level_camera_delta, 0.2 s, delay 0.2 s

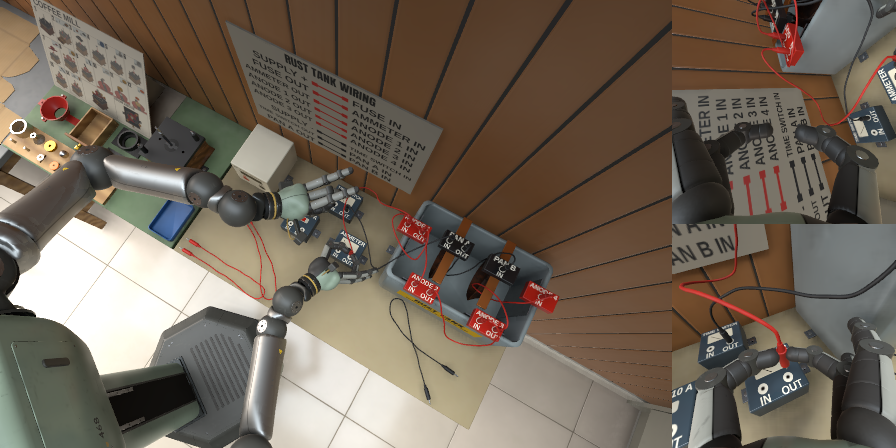R 38 1101 222, 71 36 60, 63 6 -78, 5, tips 0 -14 128, 23 78 145, 0 9 132, -23 78 146. L -4 888 302, 88 42 22, -40 91 -14, 22, tips 0 21 129, 23 -102 129, 0 -19 130, -23 -102 130. Base. Camera 1969, -1 96 27, 100 1 0

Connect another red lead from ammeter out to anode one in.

R498518501503500500495t500508495i500500500m500486491r500500500 L500500500500500500499t500500500i500499500m500499500r500500500 B500500500
